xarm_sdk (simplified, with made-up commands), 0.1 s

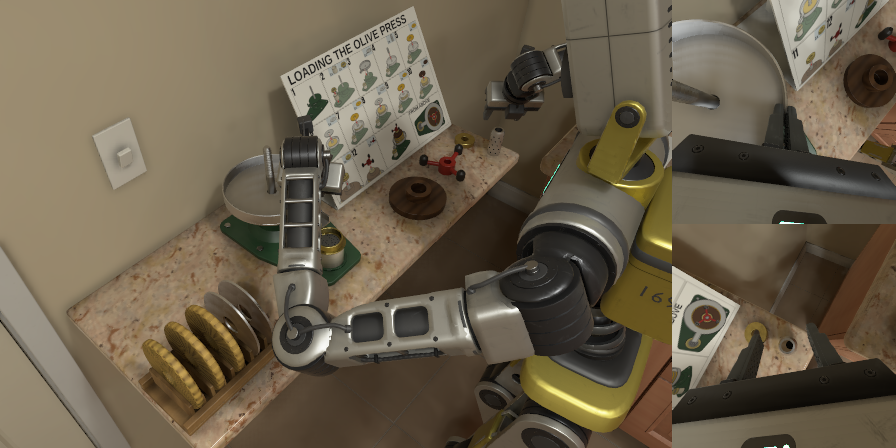R 311 -422 103, 28 -47 -84, -86 -51 0, 58. L 509 27 114, 24 -50 -83, -91 -41 -2, 4. Base. Camera 35 668 827, 39 -58 -71, -83 -55 -1
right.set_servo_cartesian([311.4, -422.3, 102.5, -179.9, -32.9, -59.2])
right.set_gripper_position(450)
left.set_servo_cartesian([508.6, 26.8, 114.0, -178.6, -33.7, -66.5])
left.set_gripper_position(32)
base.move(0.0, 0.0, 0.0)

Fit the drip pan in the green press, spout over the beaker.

right.set_servo_cartesian([311.3, -422.2, 102.5, -179.9, -32.9, -59.2])
left.set_servo_cartesian([508.5, 26.8, 108.0, -177.9, -33.7, -66.8])
left.set_gripper_position(2)
